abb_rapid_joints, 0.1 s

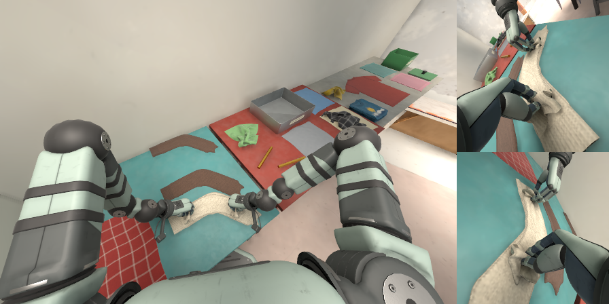R joints 97 33 32 128 -3 32 -91, 334 -70 819, 1 1 -100, 50 87 1, 0, tips 13 30 105, 18 40 105, 4 41 105, -11 38 102. L joints 110 5 -11 126 -47 21 -90, 341 136 826, 0 2 -100, -41 91 2, 0, tips 14 -39 101, 19 -49 106, 7 -48 106, -11 -41 102. Torso joints 772. Base. Head -8 52. Camera 129 -11 1498, 61 -8 -79, -14 -99 0
T_ROB_R: MoveAbsJ [96.9,32.8,31.9,128.2,-2.7,32.0,-90.6], vmax, fine, tool0;
T_ROB_R: g_MoveTo 0.0;
T_ROB_R: Set_thumb [13.3,29.7,104.9];
T_ROB_R: Set_index [17.8,40.3,104.9];
T_ROB_R: Set_middle [3.6,41.2,105.2];
T_ROB_R: Set_ring [-10.6,38.3,102.2];
T_ROB_L: MoveAbsJ [109.8,5.2,-11.1,126.5,-47.0,21.4,-89.8], vmax, fine, tool0;
T_ROB_L: g_MoveTo 0.0;
T_ROB_L: Set_thumb [13.8,-38.9,100.9];
T_ROB_L: Set_index [19.5,-49.4,106.0];
T_ROB_L: Set_middle [6.8,-48.0,105.9];
T_ROB_L: Set_ring [-10.5,-40.8,102.1];
Set_torso [772.4];
Set_base [0.0,0.0,0.0];
Set_head [-7.9,52.0];

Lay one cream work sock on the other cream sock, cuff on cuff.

T_ROB_R: MoveAbsJ [96.7,32.7,31.8,128.0,-2.8,31.9,-90.7], vmax, fine, tool0;
T_ROB_R: Set_thumb [19.5,71.7,77.6];
T_ROB_R: Set_index [14.4,16.3,89.9];
T_ROB_R: Set_middle [5.1,28.1,97.3];
T_ROB_R: Set_ring [-10.4,38.0,101.7];
T_ROB_L: MoveAbsJ [109.5,5.3,-11.0,126.3,-47.0,21.5,-89.8], vmax, fine, tool0;
T_ROB_L: Set_thumb [18.3,-67.8,81.5];
T_ROB_L: Set_index [16.0,-22.9,91.9];
T_ROB_L: Set_middle [4.4,-34.1,98.8];
T_ROB_L: Set_ring [-10.5,-40.6,102.0];
Set_head [-7.8,52.0];
